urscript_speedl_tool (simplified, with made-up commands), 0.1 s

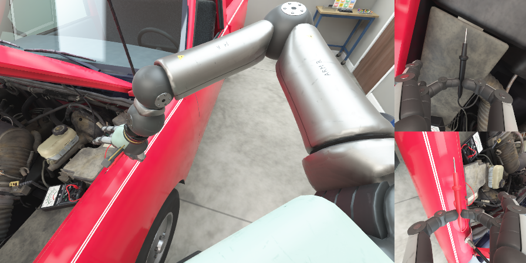R -231 430 303, -54 82 22, -76 -58 31, 3, tips 0 -13 128, 23 78 145, 0 8 130, -23 88 140. L -598 591 -46, 17 99 1, -98 17 -5, 2, tips 0 12 129, 23 -78 145, 0 -8 130, -23 -77 145. Base. Head -25 48. Camera 1644, 0 74 67, 100 0 0

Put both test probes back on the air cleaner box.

right: speedl(in_tool([0.000, 0.000, 0.000, 0.00, 0.00, 0.00]), a=5)
right: rq_move(255)
right: set_thumb([0.000, 0.000, 0.000])
right: set_index([0.000, 0.000, 0.000])
right: set_middle([0.000, 0.000, 0.000])
right: set_ring([0.000, 0.000, 0.000])
left: speedl(in_tool([0.006, 0.000, 0.062, 0.00, 0.00, 0.00]), a=5)
left: rq_move(255)
left: set_thumb([0.000, 0.000, 0.000])
left: set_index([0.000, 0.000, 0.000])
left: set_middle([0.000, 0.000, 0.000])
left: set_ring([0.000, 0.000, 0.000])
set_base([0.000, 0.000, 0.00])
set_head([0.00, 0.00])
